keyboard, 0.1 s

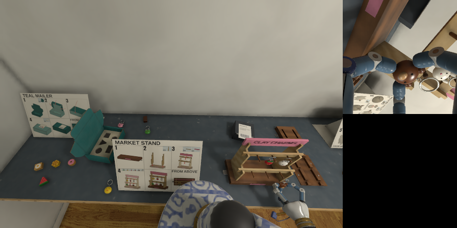R 531 760 219, 2 22 97, -4 -97 22, 30, tips 0 -14 131, 24 13 132, -24 13 131. Base. Head 2 48. Camera 1608, 0 74 67, 100 0 0

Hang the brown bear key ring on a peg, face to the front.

> f2 w6 x14
